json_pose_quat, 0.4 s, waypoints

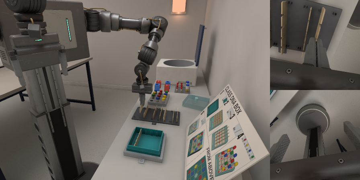R 380 -160 1242, 0 0 -100, -8 -100 0, 110. L 368 332 939, 0 0 -100, -91 -41 0, 1. Base. Camera 895 -341 1391, -60 70 -39, 76 65 -3
{"right": {"position": [0.380, -0.160, 1.242], "rotation": [0.002, -0.999, 0.040, 0.002], "gripper": 0.110}, "left": {"position": [0.368, 0.332, 0.939], "rotation": [0.001, 0.840, -0.543, 0.002], "gripper": 0.001}, "base": [0.000, 0.000, 0.000]}

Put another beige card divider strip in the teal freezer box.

{"left": {"position": [0.463, 0.215, 0.952], "rotation": [0.000, 0.840, -0.543, 0.000], "gripper": 0.000}}
